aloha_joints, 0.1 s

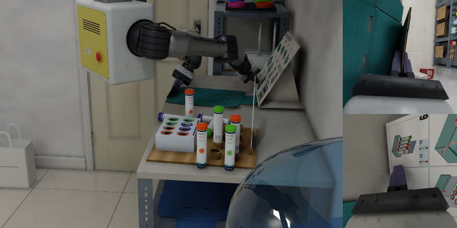R joints 79 -8 -113 39 48 -38 9, 762 63 911, 76 10 -65, 63 -36 69, 0. L joints 74 43 -102 90 121 -93 -83, 405 223 888, -74 -18 -64, -58 64 50, 3. Torso joints 360. Base. Camera -741 -1607 1528, 49 80 -34, 85 -52 0
[1.291, 0.747, -1.784, 1.578, 2.114, -1.622, -1.445, 0.04, 1.383, -0.132, -1.973, 0.682, 0.843, -0.666, 0.161, 0.00, 0.360, 0.000, 0.000, 0.000]

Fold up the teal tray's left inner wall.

[1.281, 0.760, -1.802, 1.604, 2.112, -1.617, -1.400, 0.00, 1.366, -0.124, -1.978, 0.639, 0.849, -0.646, 0.137, 0.05, 0.359, 0.000, 0.000, 0.000]
